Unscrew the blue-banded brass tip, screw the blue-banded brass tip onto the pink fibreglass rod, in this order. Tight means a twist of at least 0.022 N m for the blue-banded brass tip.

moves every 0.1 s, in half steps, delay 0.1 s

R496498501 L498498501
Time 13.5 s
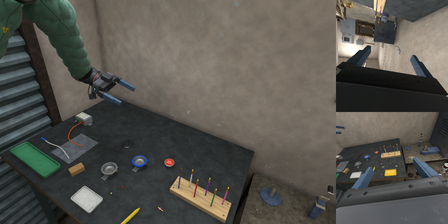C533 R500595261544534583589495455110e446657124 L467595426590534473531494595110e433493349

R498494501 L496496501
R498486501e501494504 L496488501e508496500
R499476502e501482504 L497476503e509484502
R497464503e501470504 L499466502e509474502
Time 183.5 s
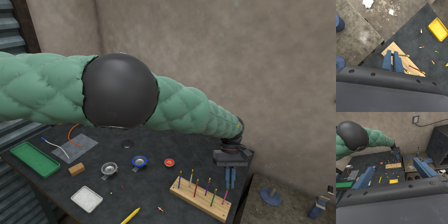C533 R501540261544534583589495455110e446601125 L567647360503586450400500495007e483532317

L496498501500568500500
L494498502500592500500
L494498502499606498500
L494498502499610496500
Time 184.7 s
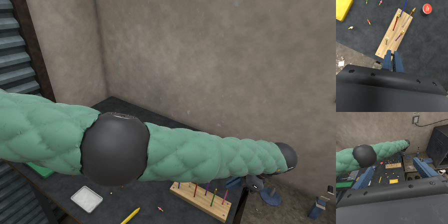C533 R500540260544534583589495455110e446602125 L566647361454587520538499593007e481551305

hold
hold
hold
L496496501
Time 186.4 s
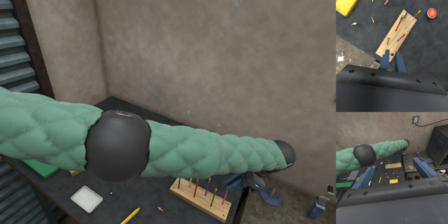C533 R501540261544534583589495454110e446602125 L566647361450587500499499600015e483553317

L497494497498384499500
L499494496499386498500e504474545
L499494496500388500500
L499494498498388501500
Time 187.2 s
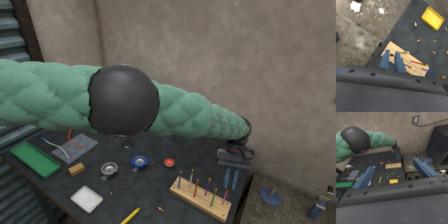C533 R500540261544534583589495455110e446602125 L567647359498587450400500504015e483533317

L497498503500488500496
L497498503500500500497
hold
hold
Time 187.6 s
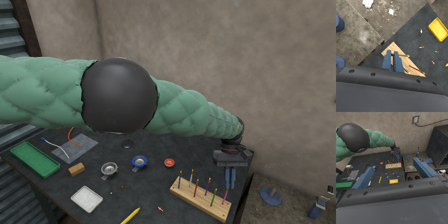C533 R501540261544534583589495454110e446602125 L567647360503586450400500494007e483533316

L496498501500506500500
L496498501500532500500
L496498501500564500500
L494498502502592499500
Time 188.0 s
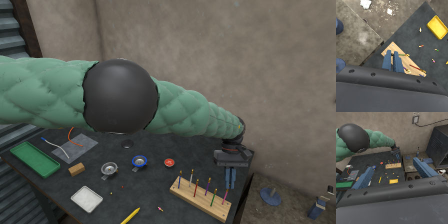C533 R501540261544534583589495455110e446602125 L567647360495586450400500510007e483537319

L495498504501604498500
L495498504499606498500
L495498504499604498500
L495498504499596498500
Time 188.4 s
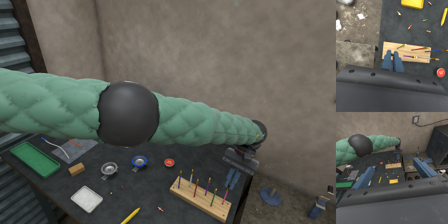C533 R501540261544534583589495454110e446601124 L566647360462586466432499573007e484548322

L497498503499590498500e497554518
L497498503498582499500
L497498503498576499500
L497498503498568499500
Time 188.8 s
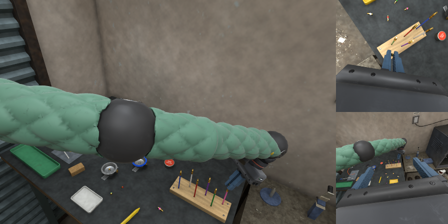C533 R500540261544534583589495455110e446602125 L566647360449586495489500599007e483553317

L499498502499558498500
L499498502499548498500
L497498503498542499500
L497498503498536499500
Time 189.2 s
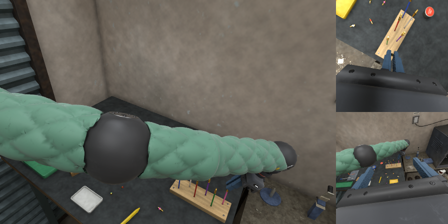C533 R500540261544534583589495455110e446602125 L566647361452586515529499596007e481553308

L497498503498530501500
L496498501500518500500
hold
hold
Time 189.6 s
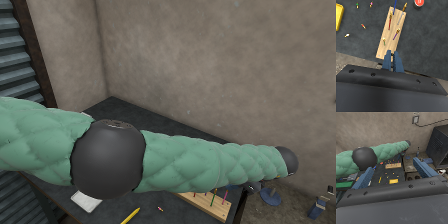C533 R501540261544534583589495455110e446602125 L566647361455586523546500589007e480552303

hold
hold
L496498501e506512536
Le508502542
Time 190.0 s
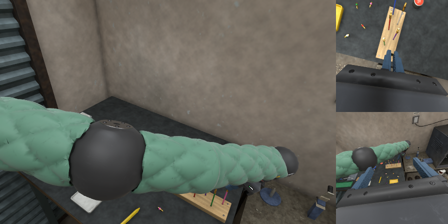C533 R501540261544534583589495454110e446602125 L566647361455586523545500589007e481551304

Le509498545
Le509500547
Le509502547
Le506504544
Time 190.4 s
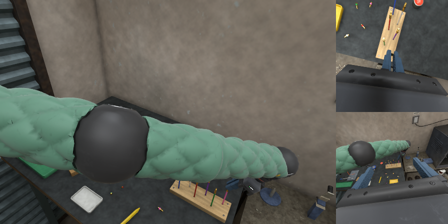C533 R501540261544534583589495454110e446602125 L566647361455586523546500589007e482545307

L496498501499510498500
L496498501500522500500
L498498501500528500500
L498498501498528501500
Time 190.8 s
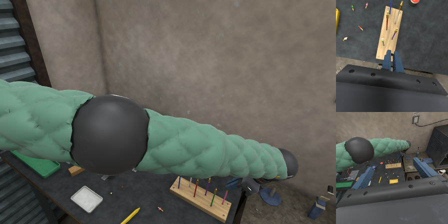C533 R500540261544534583589495455110e446602125 L566647361459586529556499583007e481542305

L496498501498528501500e500510500
L497498503500530500500e501500502
Re496502499 L497498503499530498500e502494506
Re496504499 L499498502498528499500e503492512
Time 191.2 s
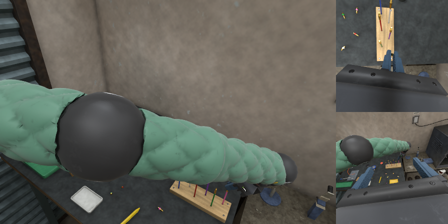C533 R501540261544534583589495454110e446601125 L567647361466586537572499569007e480537301

L498498501498518501500
hold
hold
hold
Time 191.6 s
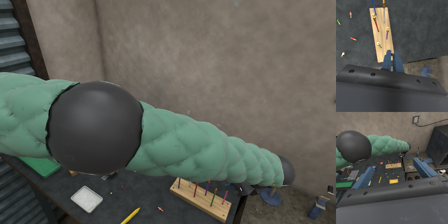C533 R501540261544534583589495455110e446602125 L567647361468586539578500563007e480535300

L496496501
hold
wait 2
L496496501500500500508
hold
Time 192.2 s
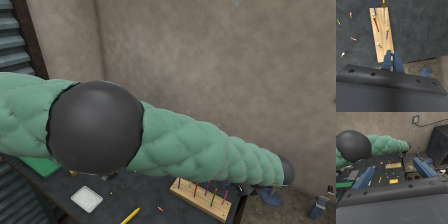C533 R501540261544534583589495454110e446602125 L567647361468586539578500563007e480535300

hold
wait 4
L498496501
hold
hold
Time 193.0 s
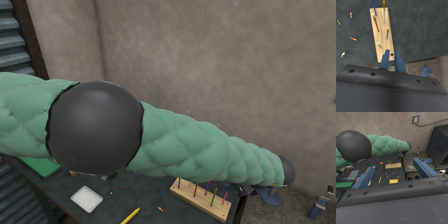C533 R501540261544534583589495454110e446602125 L567647361468586539578500563015e480535300

L496496501499474498500
Re498504501 L496498501499444498500e517566568
Re498502501 L495500505498420501500e519588588
L494502502498410501500e514592594
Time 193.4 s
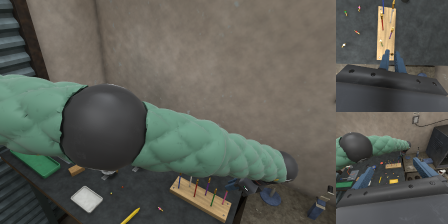C533 R500540261544534583589495454110e446601125 L567647361458587526552499585015e482541308

L494500500498402501500
L493498496498402501500e509566597
L493494498498402501500
L495496495498404501500
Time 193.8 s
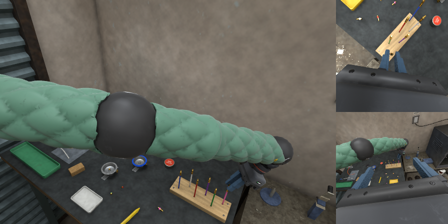C533 R501540261544534583589495454110e446601124 L566647360451587493485500599015e484548321

L496494501500404500500
L498498501500410500500e500510535
L500496500499426498500
L500498500498444499494
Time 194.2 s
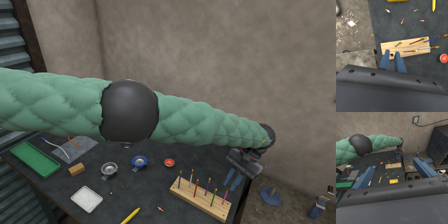C533 R500540261544534583589495455110e446601124 L566647360464587465429499571015e484544324

L498496501498468499500
L497498503500490500497
hold
L496498501500504500497
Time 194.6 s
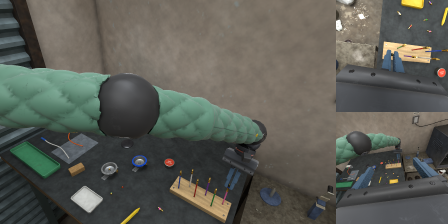C533 R501540261544534583589495455110e446601124 L567647360470587460420500560007e484542324

L496498501500526500500
L497496503500554500500
L494498502499574498500
L494498502499584498500
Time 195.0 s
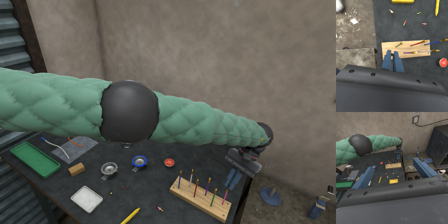C533 R501540261544534583589495454110e446601124 L567647360458586472443500582007e484547324

L494498502499584498500
L494498502499580498500
L494498502498572499500
L496498501498564501500
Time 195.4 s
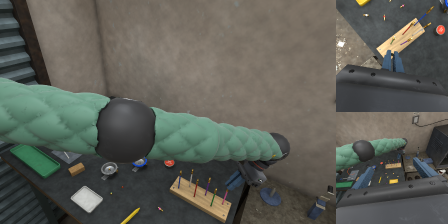C533 R501540261544534583589495455110e446601124 L566647360450587499497500600007e483551317

L497498503500558500500
L497498503499554498500
L497498503498548499500
L497498503498542501500
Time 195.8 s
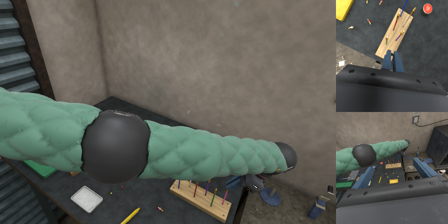C533 R500540261544534583589495454110e446601124 L566647361454587518535500593007e481551307

L497498503500524500500
hold
L496498501
hold
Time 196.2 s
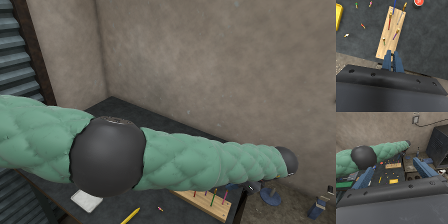C533 R501540261544534583589495455110e446601125 L566647361456587523545500589007e481551304

L496498501500500500508
hold
hold
hold
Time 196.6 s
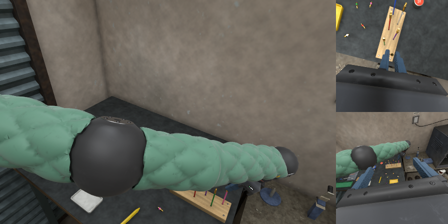C533 R501540261544534583589495454110e446601124 L566647361455587523545500589015e481551304

L496494501498500501515
L496484501
L497470503499500498500
L496448501499500496500e507478517
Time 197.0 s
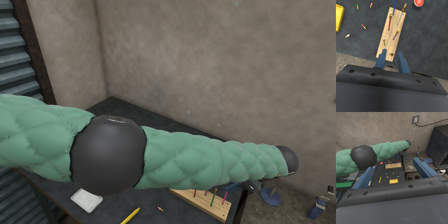C533 R501540261544534583589495454110e446601124 L566645361455587522545500589030e481549303

L496436501499500496500e506454521
Re499508504 L496452501e507466533
Re499510504 Le509492541
Le511506545
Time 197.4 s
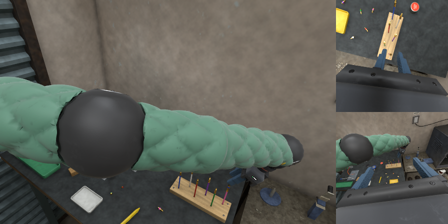C533 R500540260544534583589495454110e446601125 L566636361457587522545500589030e481537303

L499496504497500497540
L495484504492500486540e502474514
L490478503487500477540
L488474503485500469540
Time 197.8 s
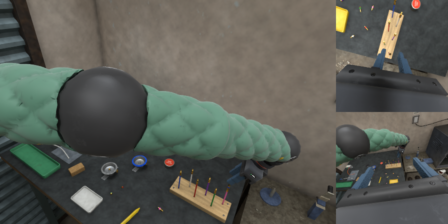C533 R501540261544534583589495455110e446601125 L566634361465592518545500589056e480527303

L487482504484500467540e494440508
L489484505482500466536
L491486507482500466500
L492488508483500468500
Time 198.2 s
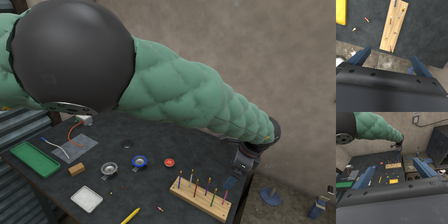C533 R500540261544534583589495455110e446602125 L564631362488599506545500589110e477510303

L491486505483500468500
L489482505482500466500e492462517
L488480503482500466500e493478504
L488482503484500467500e496490499
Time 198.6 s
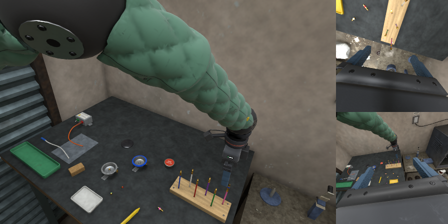C533 R501540261544534583589495455110e446602125 L562629363512599494546500589110e473498305

L489482505484500467500e499494504
L490482507483500468500e500496506
L490482509482500466500e503500510
L490480507482500466500e503502512
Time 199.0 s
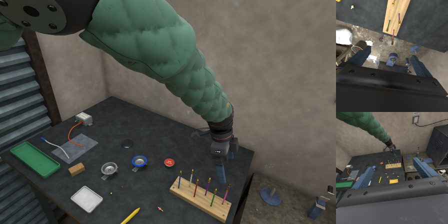C533 R501540261544534583589495455110e446602125 L561625363535592482545500589110e472493305

L489480505483500468500e505506511
L489478505483500468500e506510515
L489478505482500466500e509514518
L489478505484500465500e510516520
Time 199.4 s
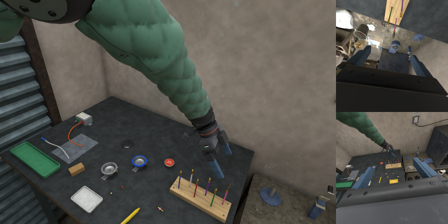C533 R500540261544534583589495455110e446602125 L559621364555578472545500589110e471491307

L488480508484500467500e512518520
L488480508486500471500e513520523
L490482507487500475500e512520521
L493488504491500482500e511518516
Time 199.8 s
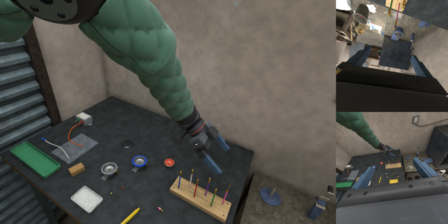C533 R501540261544534583589495455110e446602125 L557618365570561465545500589110e472492310

L494492502495500489500e510518512
Le507514510
hold
hold
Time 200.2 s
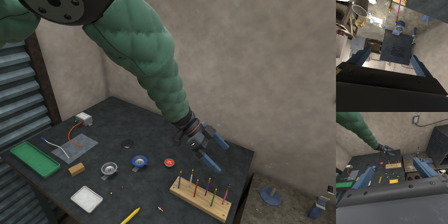C533 R501540261544534583589495455110e446602124 L557617365573557463545499589110e473492311

hold
L497498503
hold
hold
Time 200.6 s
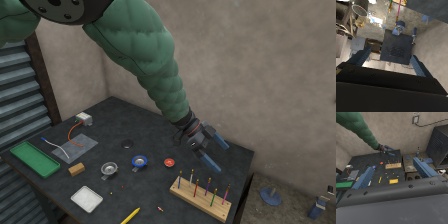C533 R501540261544534583589495455110e446602125 L557617366573557463545499589110e473492312

hold
hold
hold
hold
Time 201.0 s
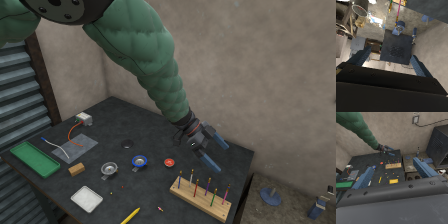C533 R501540261544534583589495455110e446602125 L557617366573557463545499589110e473492312

done
